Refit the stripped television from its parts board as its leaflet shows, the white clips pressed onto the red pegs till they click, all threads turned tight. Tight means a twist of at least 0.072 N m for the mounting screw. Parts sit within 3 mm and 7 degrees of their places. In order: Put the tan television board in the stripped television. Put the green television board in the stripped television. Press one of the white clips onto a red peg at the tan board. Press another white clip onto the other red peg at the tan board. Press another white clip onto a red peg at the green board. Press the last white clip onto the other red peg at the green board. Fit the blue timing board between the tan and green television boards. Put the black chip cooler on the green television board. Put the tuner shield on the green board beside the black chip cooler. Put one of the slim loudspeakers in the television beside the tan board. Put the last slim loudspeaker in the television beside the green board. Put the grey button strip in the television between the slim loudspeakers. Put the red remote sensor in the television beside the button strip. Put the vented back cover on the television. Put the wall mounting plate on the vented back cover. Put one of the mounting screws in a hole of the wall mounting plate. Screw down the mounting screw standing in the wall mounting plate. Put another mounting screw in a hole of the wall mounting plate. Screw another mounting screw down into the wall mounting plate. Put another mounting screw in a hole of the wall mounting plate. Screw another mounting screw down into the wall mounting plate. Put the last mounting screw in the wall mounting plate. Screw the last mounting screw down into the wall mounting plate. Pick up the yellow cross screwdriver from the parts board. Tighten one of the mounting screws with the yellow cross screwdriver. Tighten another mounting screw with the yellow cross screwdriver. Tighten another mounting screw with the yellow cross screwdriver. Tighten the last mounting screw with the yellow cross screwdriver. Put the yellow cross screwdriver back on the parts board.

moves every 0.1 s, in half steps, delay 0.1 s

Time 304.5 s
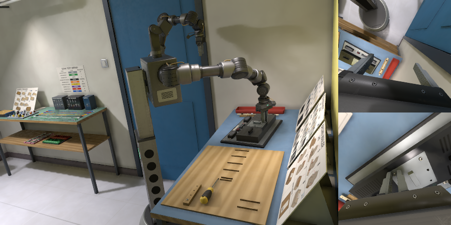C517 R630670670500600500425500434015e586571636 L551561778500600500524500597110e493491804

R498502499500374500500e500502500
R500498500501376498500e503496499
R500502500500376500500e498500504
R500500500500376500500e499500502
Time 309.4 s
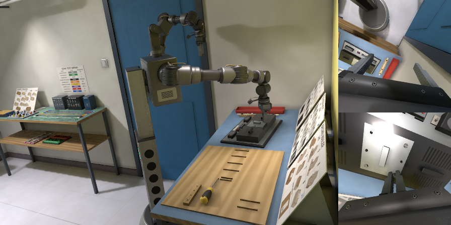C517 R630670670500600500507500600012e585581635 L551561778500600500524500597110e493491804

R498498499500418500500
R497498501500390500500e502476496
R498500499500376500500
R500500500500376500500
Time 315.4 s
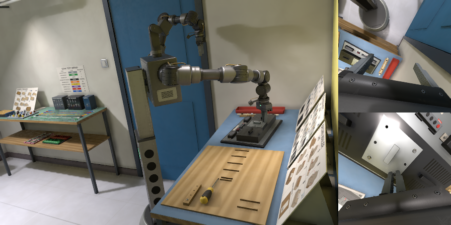C517 R630670670500600500483500599008e585579635 L551561778500600500524500597110e493491804

R500498500500514500507
R500498500500464500500
R498500499500418500500
R500500500500390500500e501474498
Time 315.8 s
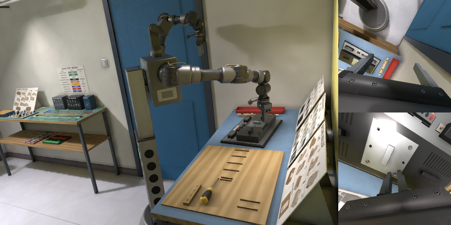C517 R630670670500600500483500599015e585580635 L551561778500600500524500597110e493491804

R500500500500376500500
R500500500500376500500
R498500499500376500500
R498498499500376500500
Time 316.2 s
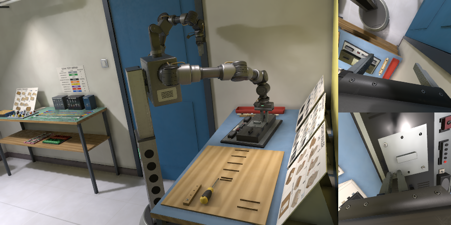C517 R630670670500600500420500560015e586575635 L551561778500600500524500597110e493491804

R498500499500378500500
R500500500500376500500e498486504
R500500500500376500500e501496503
R502498501500376500500e499500502
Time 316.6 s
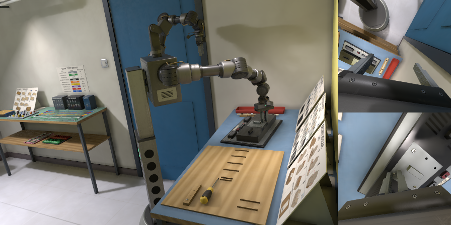C517 R630670670500600500406500465015e586571636 L551561778500600500524500597110e493491804

R500498500500376500500e500500500
R500500500500376500500
R498500499500376500500e500500500
R500500500500376500500e498504499
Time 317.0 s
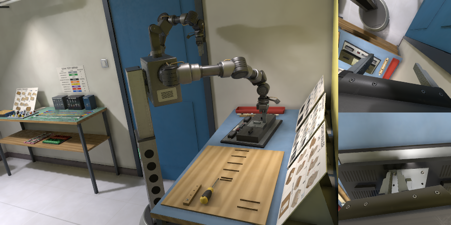C517 R630670670500600500469500405015e586570636 L551561778500600500524500597110e493491804

R501500498500376500500e502504501
R500500500500374500500e499498502
R500500500500376500500e498502499
R498500499500376500500e501502498
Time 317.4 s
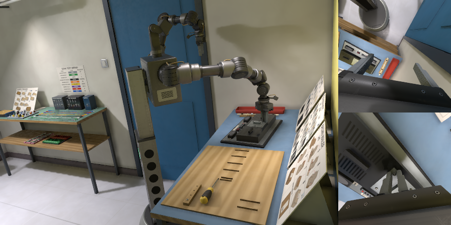C517 R630670670500600500554500416015e586571637 L551561778500600500524500597110e493491804

R500498500500376500500e500498500
R500500500500376500500e498498499
R500500500500376500500e502500501
R500500500500374500500e499500497
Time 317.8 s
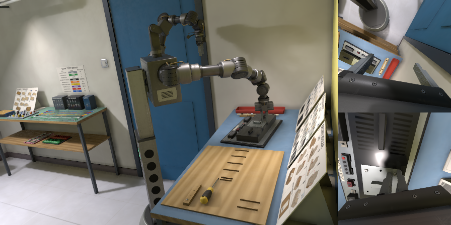C517 R630670670500600499599500489015e586571637 L551561778500600500524500597110e493491804

R500500500500376500500
R500500500500380500485
R500498500500402500500
R498498499500426500500
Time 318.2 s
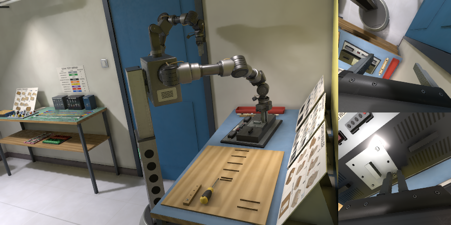C517 R630670670501600500573500569009e586569637 L551561778500600500524500597110e493491804

R498498499499460502500
R500498500499486502500
hold
hold
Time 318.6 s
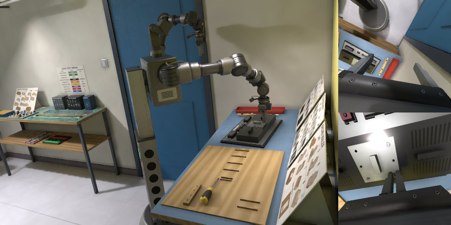C517 R630670670500600500553500585008e586567638 L551561778500600500524500597110e493491804

hold
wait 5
R500496500500524500500
R500496500500554500500
R500496500501586498500
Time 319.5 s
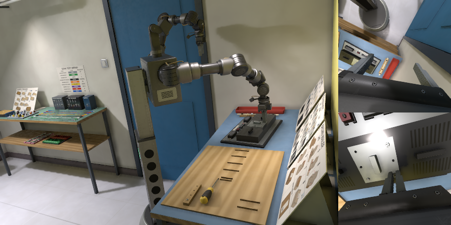C517 R630670670500600499558501581008e586567639 L551561778500600500524500597110e493491804

R500496500501610498500
R500496500500622500500
R500496500500624500500
R500496500500624500500
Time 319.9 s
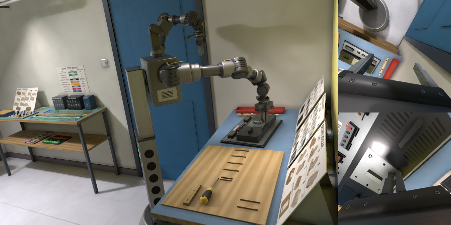C517 R630670670500600499597500522008e586571637 L552561778500600500524500597110e493491804

R498496499501624498500
R498496499501624498500
R498496499500624500500
R498496499500622500500
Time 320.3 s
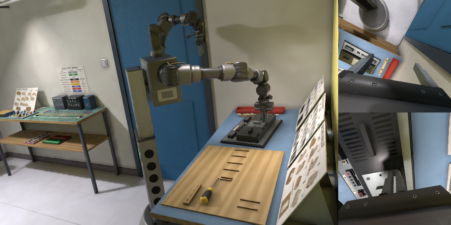C517 R630670670500600500578500438008e586577635 L552561778500600500524500597110e493491804

R497496501500624500500e500506500
R497496501500624500500e500496500
R497496501500626500500e500498500
R497496501500624500500e500500500
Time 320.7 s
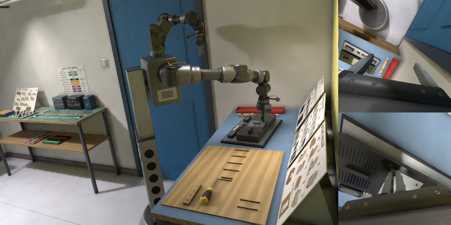C517 R630670670500600500501500400008e585579635 L552561778500600500524500597110e493491804

R497496501500624500500e500498500
R497496501500624500500e499496497
R497496501502624501500e503498497
R497496501502626501500e502500496
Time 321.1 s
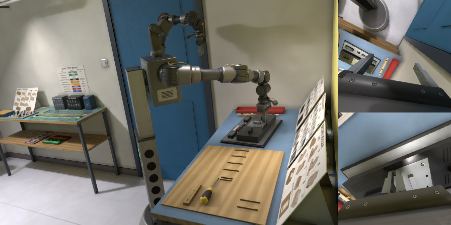C517 R630670670500600500423500436008e585579634 L552561778500600500524500597110e493491804

R499496502500626500500e499498502
R499496502500626500500e499500502
R499496502500624500500e498498499
R499496502500624500500e498496499
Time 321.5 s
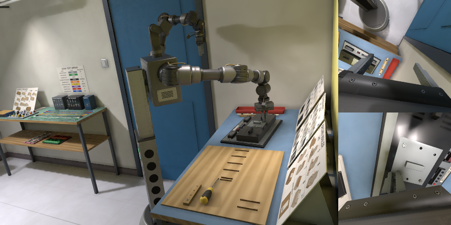C517 R630670670500600500402500520008e585579634 L551561778500600500524500597110e493491804

R499496502500624500500e498498499
R499496502500626500500e498500499
R499496502500622500500e498498499
R500496500500602500500
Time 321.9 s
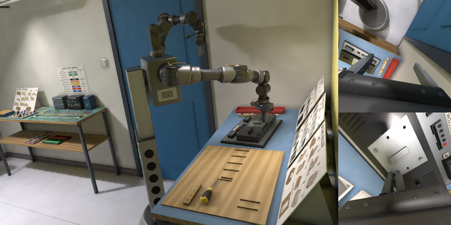C517 R630670670500600500454500589008e585579635 L551561778500600500524500597110e493491804

R500496500500574500510
R500496500501540498509
hold
R498500499500502500500
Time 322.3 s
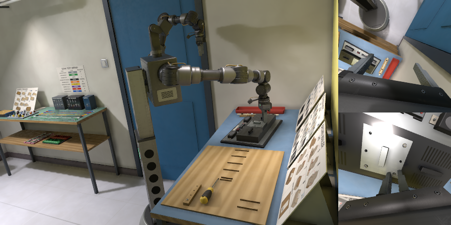C517 R630670670500600500507500600018e585580634 L551561778500600500524500597110e493491804

hold
hold
hold
hold
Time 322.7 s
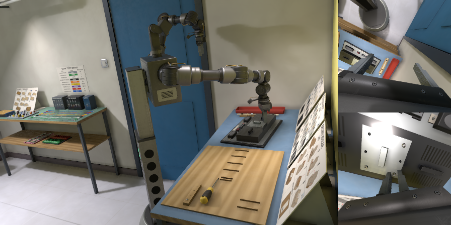C517 R630670670500600500508500600017e585581634 L551561778500600500524500597110e493491804

hold
R500480500
R496460494500498500500e507464479
R480446470500494500500e509440437
R459452439500490500500e509444397
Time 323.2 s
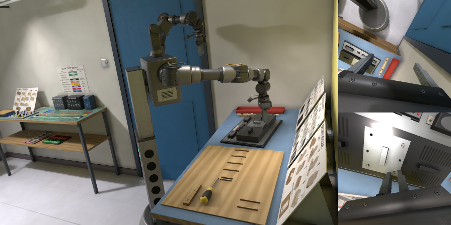C517 R630666670501600500508500600017e586577632 L551561778500600500524500597110e493491804

R438468411500484500500e498462367
R427488395501480503500e487480362
R423498389501480503500e478476367
R424500392499480502500e469476378
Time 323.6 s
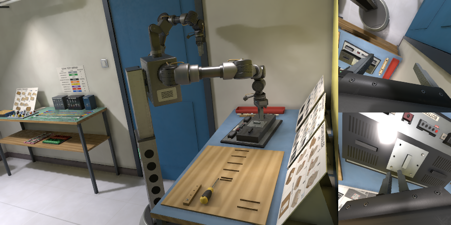C517 R618659654501600500497500600017e585569608 L551561778500600500524500597110e493491804

R423500396499480502500e461484381
R422500393500480500500e450492381 Le499500497
R422500391502480501500e441492384
R423500389501480503500
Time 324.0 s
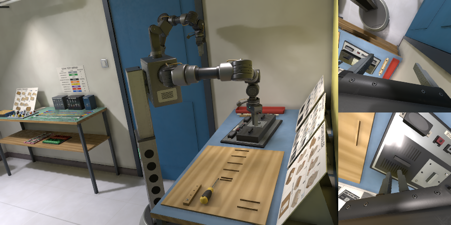C517 R603659632501600500483500599017e577565583 L551561778500600500524500597110e493492804

R423504389499480502500
R425500394500480500500
R423498396499480502500
R421500395499480502500
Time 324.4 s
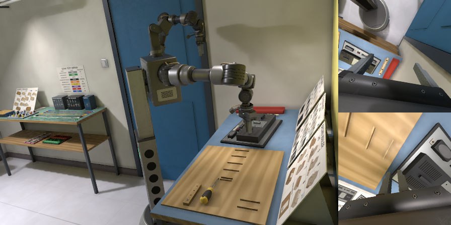C517 R587659610501600501469500595017e562565560 L551561778500600500524500597110e493491804

R421500395500480500500
R421500395500480500503
R419500394497478501500
R418500396497478501500
